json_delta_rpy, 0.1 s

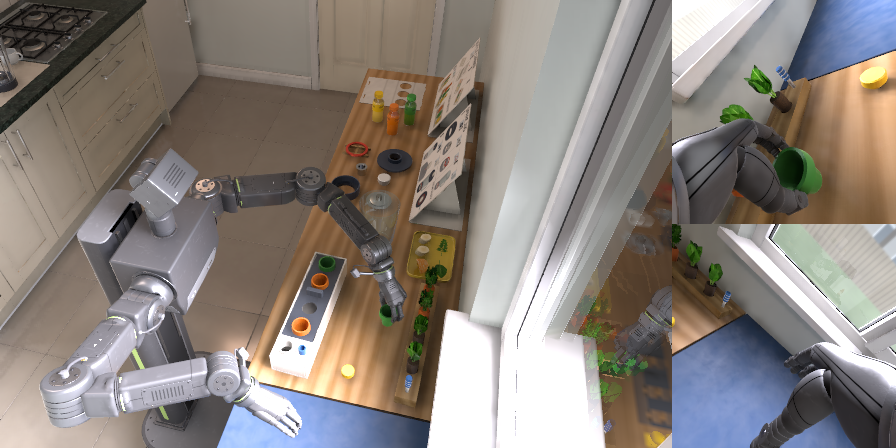R 469 -362 1111, 0 0 -100, 100 0 0, 81, tips 13 -10 103, 18 89 104, 3 90 105, -11 90 102, -24 88 86. L 652 108 935, 1 1 -100, -71 70 0, 47, tips 12 -9 105, 20 -69 105, 5 -69 105, -8 -33 50, -18 -34 45. Base. Camera 738 -881 2306, -17 68 -71, 97 24 0

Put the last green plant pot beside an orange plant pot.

{"right": {"position": {"x": -0.3, "y": 0.0, "z": 0.2}}, "left": {"position": {"x": -17.1, "y": -1.8, "z": 14.9}, "grip": 0.40}}
